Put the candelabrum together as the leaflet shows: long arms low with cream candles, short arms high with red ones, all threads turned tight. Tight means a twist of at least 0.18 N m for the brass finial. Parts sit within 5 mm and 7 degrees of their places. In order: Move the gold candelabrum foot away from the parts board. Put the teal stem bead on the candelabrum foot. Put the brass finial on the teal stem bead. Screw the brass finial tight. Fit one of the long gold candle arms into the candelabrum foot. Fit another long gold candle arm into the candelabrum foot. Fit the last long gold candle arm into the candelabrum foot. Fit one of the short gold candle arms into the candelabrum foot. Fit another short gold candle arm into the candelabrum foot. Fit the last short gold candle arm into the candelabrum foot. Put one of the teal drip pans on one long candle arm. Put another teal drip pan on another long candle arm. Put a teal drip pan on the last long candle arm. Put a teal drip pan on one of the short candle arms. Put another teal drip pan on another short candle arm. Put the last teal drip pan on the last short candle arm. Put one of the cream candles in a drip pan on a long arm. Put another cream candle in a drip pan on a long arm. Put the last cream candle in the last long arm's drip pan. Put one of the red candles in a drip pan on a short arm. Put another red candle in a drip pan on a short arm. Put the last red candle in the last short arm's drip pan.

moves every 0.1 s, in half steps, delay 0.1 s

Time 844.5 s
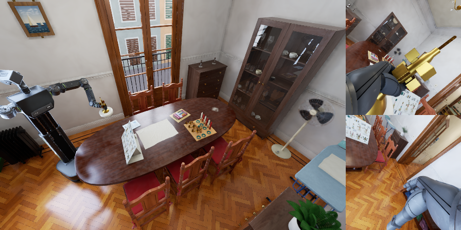C542 R120737380500600500590500456080t513490603i518589604m503590605r489590602l476588586e072694457 L305772580555500417417504445000t512459601i517457605m504460605r490458601l477450591e224731650

hold
hold
hold
hold
hold
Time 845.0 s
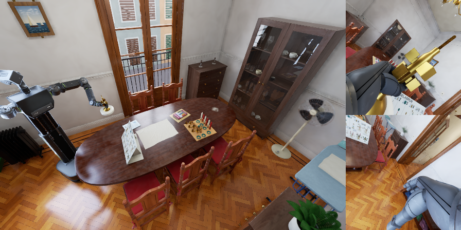C542 R120737380500600500590500456080t513490603i518589604m503590605r489590602l476588586e072694457 L307771582560500420420504440000t512459601i517457605m504460605r490458601l477450591e224731650

hold
hold
L490486498
L488486496
hold
hold
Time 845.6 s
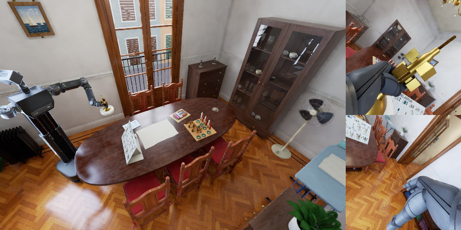C542 R120737380500600500590500456080t513490603i518589604m503590605r489590602l476588586e072694457 L306770582560499420420504440000t512459601i517457605m504460605r490458601l477450591e224731650

hold
hold
B500501499
B499504498
B497508497
L494488502 B495512496
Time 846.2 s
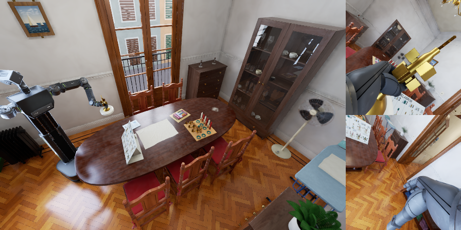C542 R120737380500600500590500456080t513490603i518589604m503590605r489590602l476588586e072694459 L306770582560500420420505440000t512459601i518457605m504460604r490458601l477450591e225731651

B493517494
B492522492
L494490506506500504500 B491527490
L496490504506500506500 B489531488
B487535486
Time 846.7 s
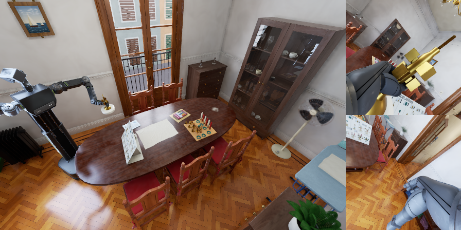C542 R116737393500600500588500453080t513490603i518589604m503590605r489590602l476588586e070694474 L308770589557500418418504443000t512459601i518457605m504460604r490458601l477450591e230731662

B486538485
L494488502506500504500 B485542484
B483546483
B482550481
B481553480
